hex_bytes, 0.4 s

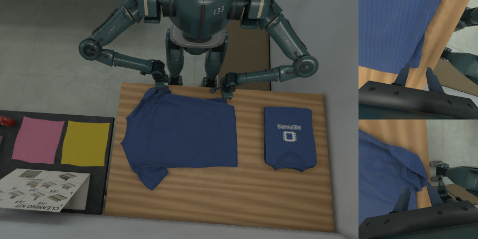R -115 1145 453, -2 100 -2, -2 1 100, 42. L 234 1154 401, -1 100 0, -6 0 100, 42. Base. Camera 2018, -1 98 22, 100 1 0

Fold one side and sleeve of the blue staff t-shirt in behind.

78D8718667F67DB8DB9DF7768128797F58058619E6800800800
